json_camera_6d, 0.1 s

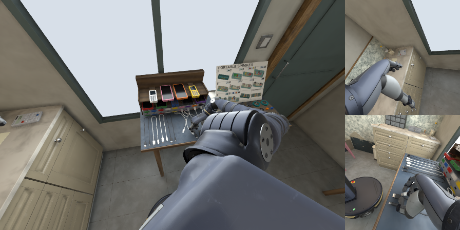R 158 116 772, 0 91 42, -100 4 -8, 8, tips 17 31 107, 18 64 108, 6 44 74, -10 40 66, -21 39 59. L -479 -11 319, 0 65 76, 79 46 -39, 96, tips 15 12 123, 21 -106 124, 4 -106 125, -13 -107 122, -28 -104 102. Base. Head -53 50. Camera 690, 0 -65 -76
{"right": {"position": [0.158, 0.116, 0.772], "rotation": [0.091, 0.414, -0.906, -0.996, 0.036, -0.083], "gripper": 0.008, "thumb": [0.017, 0.031, 0.107], "index": [0.018, 0.064, 0.108], "middle": [0.006, 0.044, 0.074], "ring": [-0.010, 0.040, 0.066], "little": [-0.021, 0.039, 0.059]}, "left": {"position": [-0.479, -0.011, 0.319], "rotation": [0.608, -0.606, 0.513, 0.794, 0.464, -0.393], "gripper": 0.096, "thumb": [0.015, 0.012, 0.123], "index": [0.021, -0.106, 0.124], "middle": [0.004, -0.106, 0.125], "ring": [-0.013, -0.107, 0.122], "little": [-0.028, -0.104, 0.102]}, "base": [0.000, 0.000, 0.000], "head": [-0.917, 0.868]}

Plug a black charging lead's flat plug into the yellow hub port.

{"right": {"position": [0.160, 0.121, 0.775], "rotation": [0.151, 0.408, -0.900, -0.988, 0.088, -0.126], "gripper": 0.009, "thumb": [0.018, 0.030, 0.107], "index": [0.018, 0.064, 0.108], "middle": [0.006, 0.044, 0.074], "ring": [-0.010, 0.040, 0.066], "little": [-0.021, 0.039, 0.059]}, "left": {"position": [-0.479, -0.011, 0.319], "rotation": [0.608, -0.606, 0.513, 0.794, 0.463, -0.393], "gripper": 0.096, "thumb": [0.015, 0.012, 0.123], "index": [0.021, -0.106, 0.124], "middle": [0.004, -0.106, 0.125], "ring": [-0.013, -0.107, 0.122], "little": [-0.028, -0.104, 0.102]}, "base": [0.000, 0.000, 0.000], "head": [-0.917, 0.868]}
